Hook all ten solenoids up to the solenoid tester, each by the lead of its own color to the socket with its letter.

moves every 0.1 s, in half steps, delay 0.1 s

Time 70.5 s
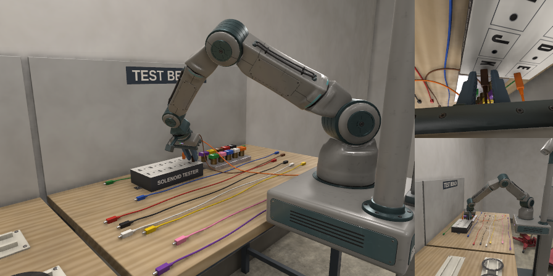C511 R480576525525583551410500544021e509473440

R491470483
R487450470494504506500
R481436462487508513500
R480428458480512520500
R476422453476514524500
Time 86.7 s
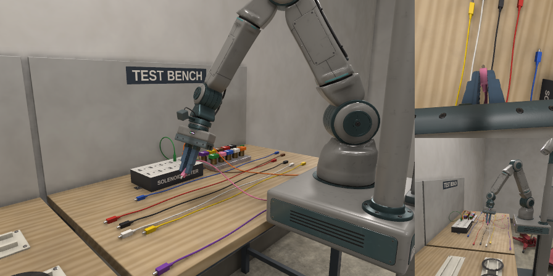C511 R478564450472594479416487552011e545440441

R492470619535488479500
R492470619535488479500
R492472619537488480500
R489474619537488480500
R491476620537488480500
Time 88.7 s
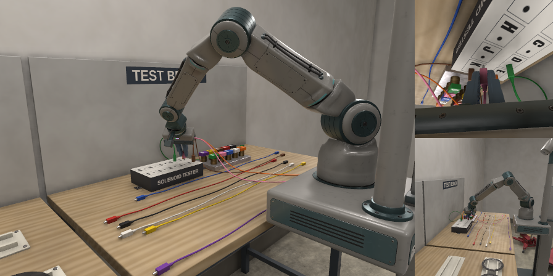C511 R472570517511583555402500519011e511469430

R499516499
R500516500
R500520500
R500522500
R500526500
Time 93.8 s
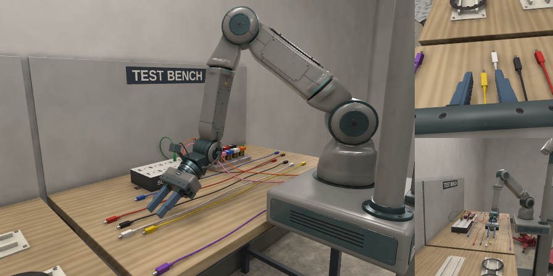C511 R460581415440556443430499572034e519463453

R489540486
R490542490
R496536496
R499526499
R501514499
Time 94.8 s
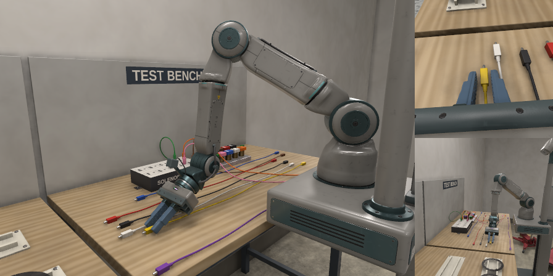C511 R458591412440556442430500572011e512472452

R497504503500500500500
hold
hold
R503482508506500497500
R507458518513496493500
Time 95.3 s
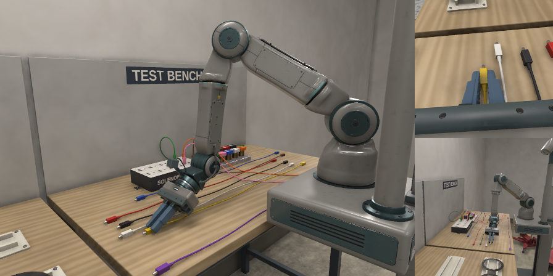C511 R458591412440556442430500572011e512472453

R511436537521492490500
R512430562528490486500
R505436586532490481500
R498446602534488480500
R493454606537488480500e542460480
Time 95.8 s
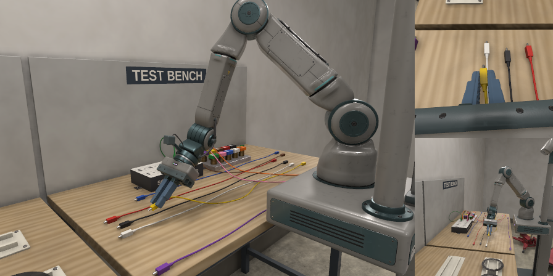C511 R460577424450571451426494567011e526455452

R492458608537488480500e527472459
R495460605537488480500e511482452
R495462608537490480500e500492458
R493464609534490480500e491500463
R492466608534488480500
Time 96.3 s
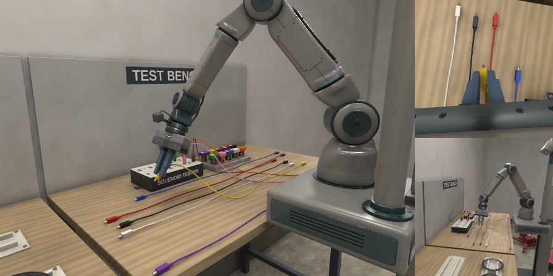C511 R458566451467590472418488556011e533448444

R492470608535488479500
R492468608537488480500
R492470608537488480500
R492470610535488481500
R492474610535488481500
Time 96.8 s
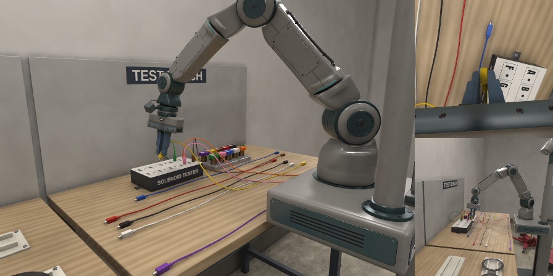C511 R456557478485599499411487543011e527452439

R492474610535488481500
R491478609537488480500
R489484610537488480500
R491504606535488481500
R493528595535490481500
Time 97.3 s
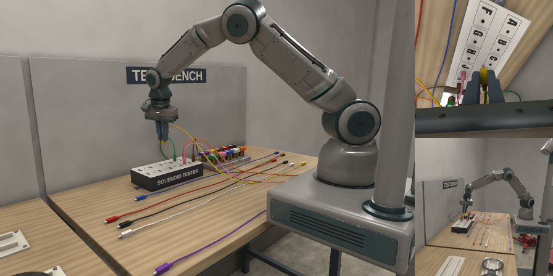C511 R454551506500596528405492530011e518461440

R496560558532490481500
R496580521530490484500
R497576500523492489500
R501558499516494493500
R503532500
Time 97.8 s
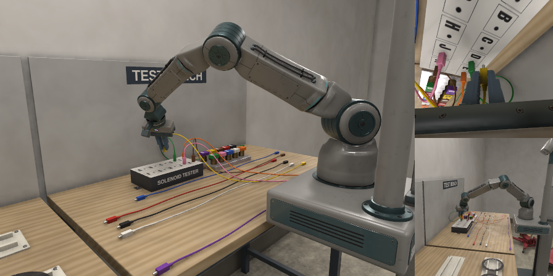C511 R452565519510585552402499520011e506477436

hold
R501500499500500500500
hold
hold
R500510500
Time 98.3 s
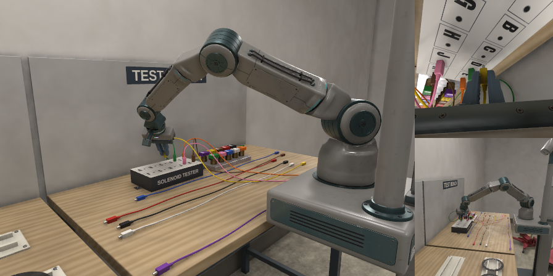C511 R453569519511583555402500519011e504480435

R500520500
R499522501
R499518501
R500516500
R500518500
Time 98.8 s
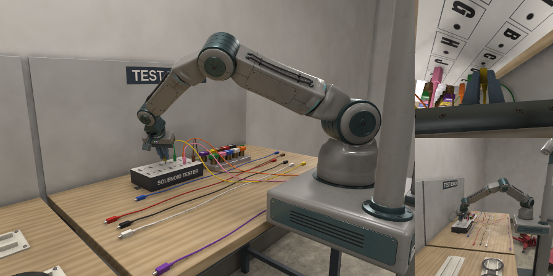C511 R452574520511583555402500519011e503483435

R501520499
R500528500
R500530500
R500530500
R500528500
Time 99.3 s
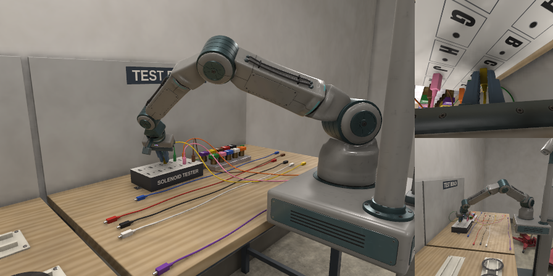C511 R452576519511582556402500519011e502485435

R500526500
R500516500
R501506501
R501504501
hold
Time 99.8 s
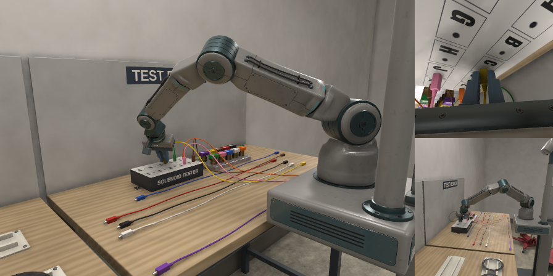C511 R452576519511582556402500519011e502485434

hold
R500500500500500500500
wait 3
R500500500500500500510
R500500500500500500509
hold
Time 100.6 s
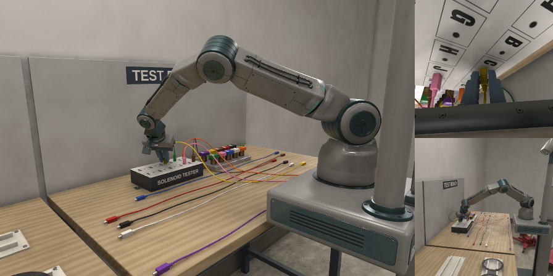C511 R452576519511582556402500519021e502484435

hold
R499492496
R497474483499500501500
R496454467493502504500
R494438458483506509500
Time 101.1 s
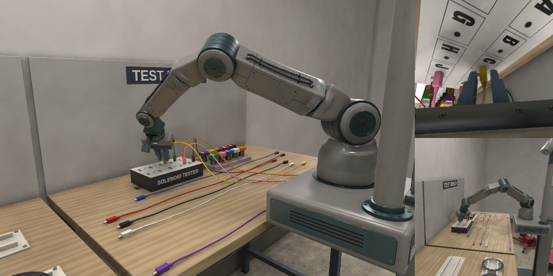C511 R452573517510583555402500519020e503483434

R491428452473510513500
R490420448466512517500
R491424438465512519514
R490444422465510519500
R488468410465510519500
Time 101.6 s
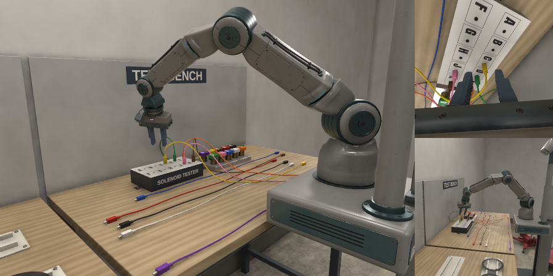C511 R450555503502595532404493528034e513467437

R488488401463512520500
R488500398463512520500
R491508398465512519500
R490512400465512519500
R490516400462512519500
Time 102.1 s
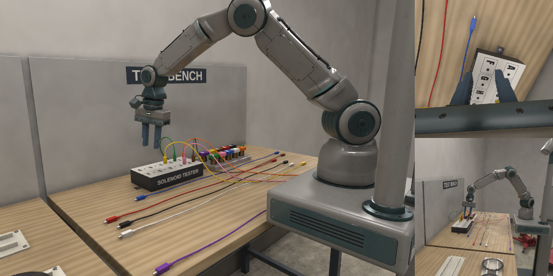C511 R447553478488599503410488541034e522456437

R490518400463512520500
R490520400463510520500
R493522400465510519500
R491522401465510519500
R491524401465512519500
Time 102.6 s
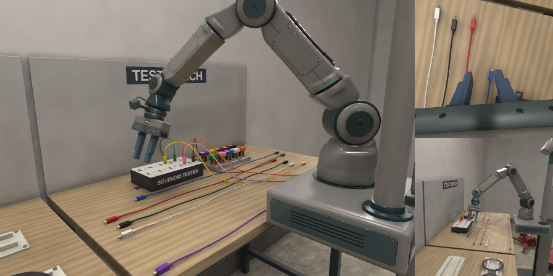C511 R444558453470592475417488554034e527452440

R490528402463512520500
R493532405463512520500e493514535
R491540410463512520500e482524541
R493550417465510519500
R493564439466510517500
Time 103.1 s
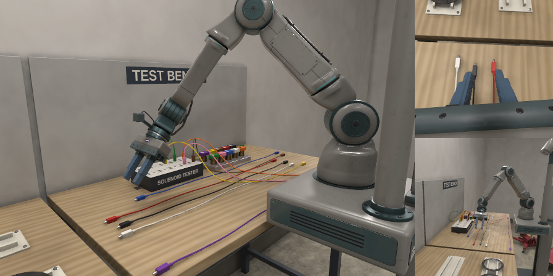C511 R442566428452574453425493565034e527454448

R496570465469510517500
R497564486476508516500
R497546497483506511500
R500524500
hold
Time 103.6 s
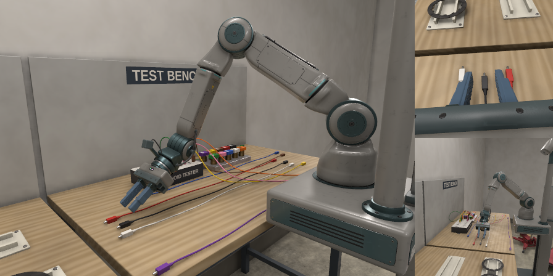C511 R441581421441557442430499571034e517468460

hold
hold
R496514496500500500487
R493528493500502500500
R493540490
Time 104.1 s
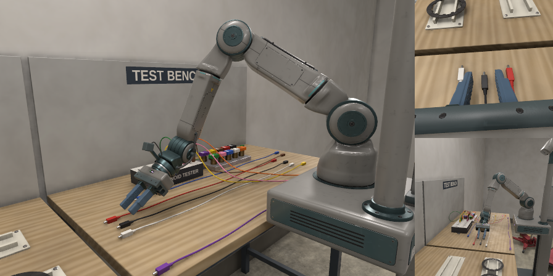C511 R441583421441556442430499571021e516470460

R494540494
R497536497
R500526500
R500514500
hold
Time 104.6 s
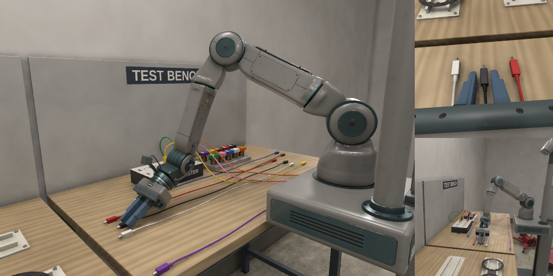C511 R440591420440556443430499572021e511477461

hold
R500504500500500500479
hold
hold
hold
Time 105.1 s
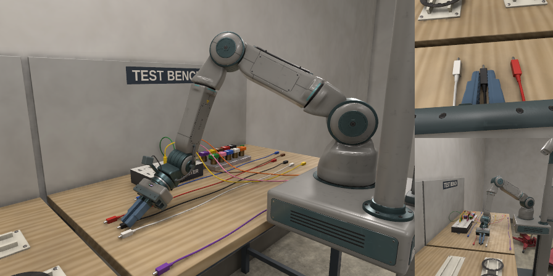C511 R440591419440556442430499571011e511478461

hold
R497504503501502499500
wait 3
R504482507506498497500
R510460516513496493500
R519438532523494489500
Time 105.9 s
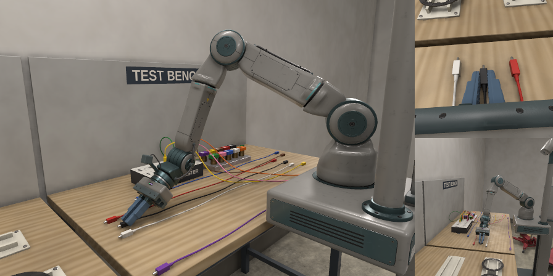C511 R440589420441558443430499571011e511476461

R524434552530490484500e555418473
R524438569532488481500e554424466
R523446579534488480500
R523452585534490480500
R523456588535490481500
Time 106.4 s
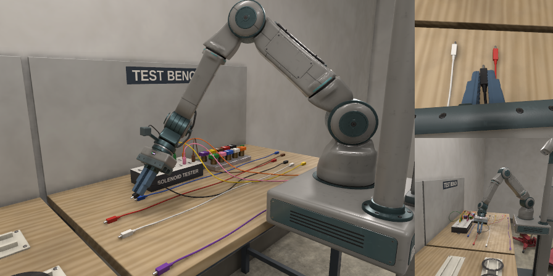C511 R446574436455578457423491563011e523458454

R523460588535488481500
R522462589534488480500
R522464592535488479500
R523466590535488479500
R523466590535488481500
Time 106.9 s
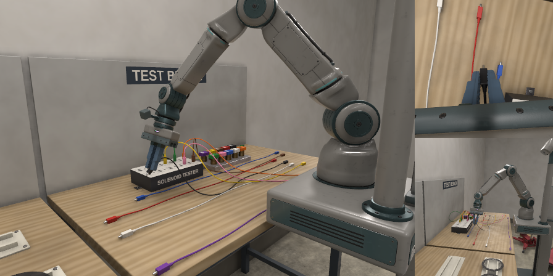C511 R451564458473594479416487552011e528452443

R523466590535490481500
R522468592534490480500
R522470592534488480500
R522472595535488481500
R523474593535488481500
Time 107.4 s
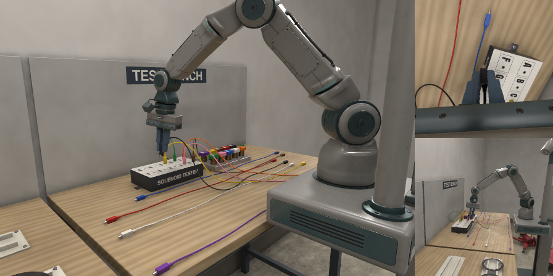C511 R457555482490599506409488539011e527452438

R523476593535488481500
R520484593534488480500
R520508588535490481500e463536480
R517534573535490481500
R510562541535488481500
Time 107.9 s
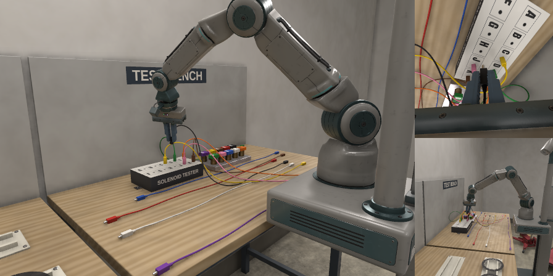C511 R462553505504594535404493527011e522457435

R504576516531490483500
R500574500524492487500
R499558499517494491500
R501532501
hold
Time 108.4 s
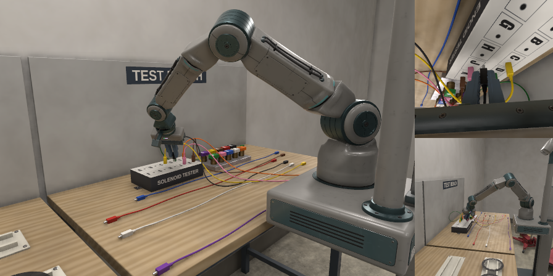C511 R463569508511583555402500519011e510471425

hold
R500500500500500500500
hold
R499504499
R500512497
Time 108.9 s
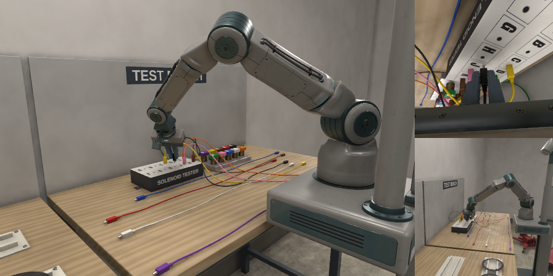C511 R463570508511583555402500519011e509473424

R500518497
R501518499
R501516501
R501518501
R500520500
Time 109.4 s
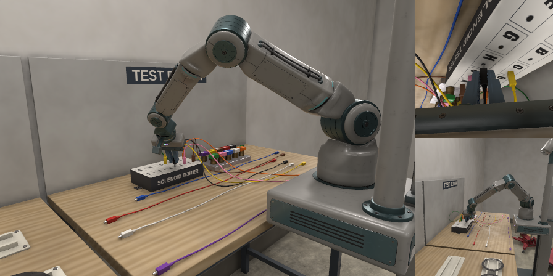C511 R463573508511583555402500519011e508475424

R500522500
R500526500
R500532500
R500530500
R500528500
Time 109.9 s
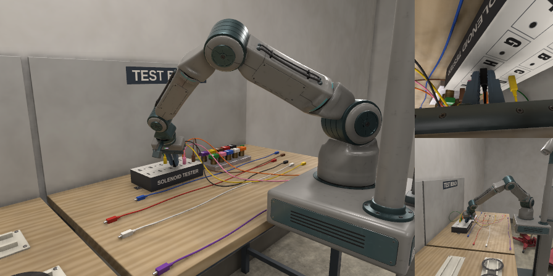C511 R463576508511582557402500519011e507477424

R500520500
R500510500
R500504500
R500502500
hold
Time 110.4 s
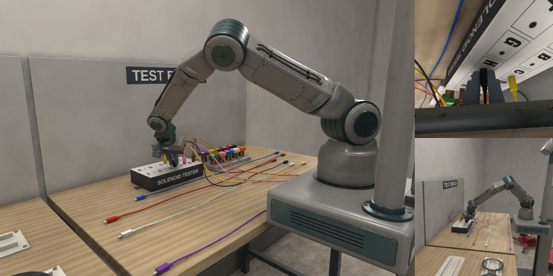C511 R463576508511582556402500519011e507477424

hold
R500502500500500500510
R500502500500500500509
hold
hold
R500488494
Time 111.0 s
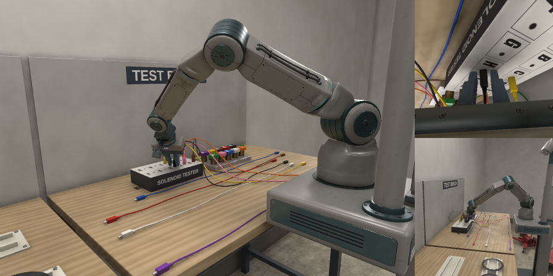C511 R463576508511582556402500519020e507477424

R497470480499500501500
R494454469493504504500
R494446463483510509500
R493444465475514514500
R494440463470516518500
